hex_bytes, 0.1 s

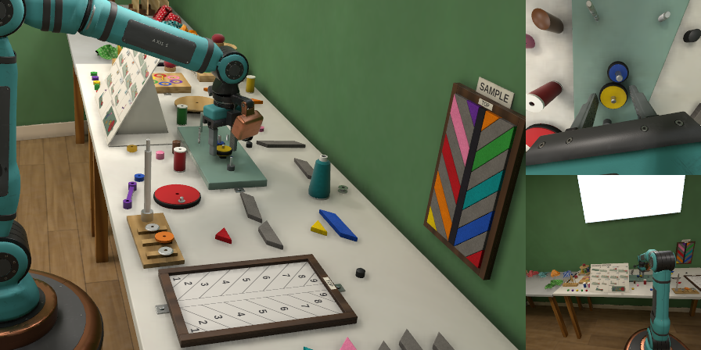R -50 644 1588, 0 100 0, 76 0 65, 56. Base. Camera 690, 3 41 91, 100 -8 0

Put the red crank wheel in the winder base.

7E67D077A8068007E47E0800800800
